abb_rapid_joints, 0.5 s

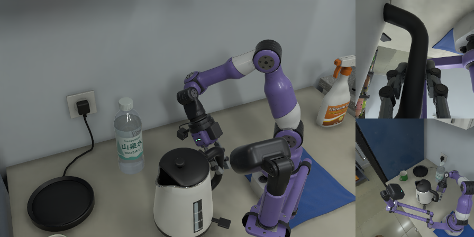R joints -6 16 113 -76 72 -88, 142 127 144, -57 25 -78, -32 -95 -7, 25. Camera 3 816 846, 28 -74 -62, -93 -36 1
MoveAbsJ [-5.6,16.3,113.1,-75.6,72.0,-87.9], vmax, fine, tool0;
g_MoveTo 25.2;

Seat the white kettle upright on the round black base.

MoveAbsJ [-4.6,14.8,114.3,-74.5,70.5,-90.6], vmax, fine, tool0;
g_MoveTo 0.0;
